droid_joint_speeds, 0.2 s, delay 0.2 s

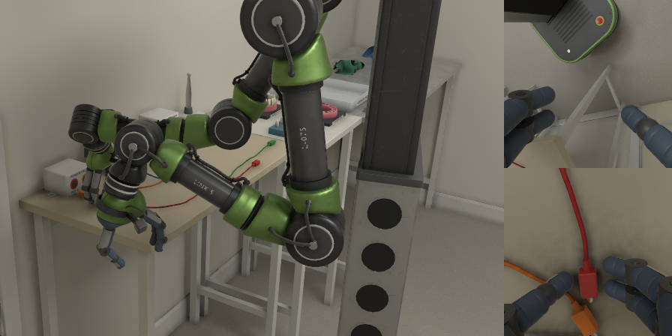R joints -11 22 71 -40 -100 -75, 597 -199 19, 7 -1 -100, 13 99 0, 26, tips 0 -22 145, 12 21 146, -12 22 146. L joints 3 -19 137 -10 -98 -140, 332 211 126, -15 -30 -94, 69 65 -32, 59, tips 0 39 145, 12 -37 147, -12 -37 147. Torso joints 706. Base. Camera -80 1243 769, 18 -91 -39, -98 -21 5

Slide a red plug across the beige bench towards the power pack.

[0.00, 0.00, 0.00, 0.00, 0.00, 0.00, 0.90, 0.000, 0.016, 0.000, 0.000, -0.015, 0.000, 0.000, -0.016, 0.000, 0.00, 0.00, 0.00, 0.00, 0.00, 0.00, 0.53, 0.000, 0.000, 0.000, 0.000, 0.000, 0.000, 0.000, 0.000, 0.000, 0.000, 0.000, 0.000, 0.00]
